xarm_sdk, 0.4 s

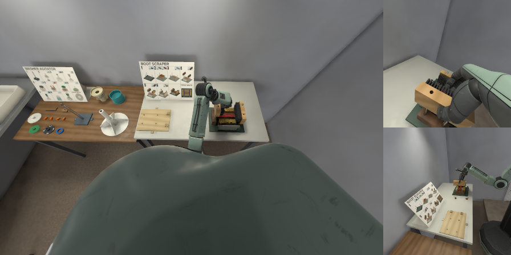R 435 -492 211, 24 -18 -95, -51 -86 4, 50, tips 20 20 149, 27 90 150, 5 89 150, -16 87 146. Base. Camera 84 -36 890, 39 -25 -89, -55 -83 0
arm.set_servo_cartesian([434.8, -492.1, 210.5, 177.8, -17.3, -30.0])
arm.set_gripper_position(366)
arm.move_thumb(19.6, 20.4, 148.6)
arm.move_index(27.2, 89.7, 149.9)
arm.move_middle(4.8, 88.7, 149.6)
arm.move_ring(-16.0, 87.4, 145.7)
base.move(0.0, 0.0, 0.0)

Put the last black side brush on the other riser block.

arm.set_servo_cartesian([434.3, -491.7, 197.2, 178.6, -17.5, -30.7])
arm.set_gripper_position(256)
arm.move_thumb(20.7, 57.4, 138.7)
arm.move_index(26.9, 69.5, 145.0)
arm.move_middle(5.6, 78.0, 146.8)
arm.move_ring(-16.0, 81.7, 144.1)
base.move(-0.3, 0.0, 0.0)
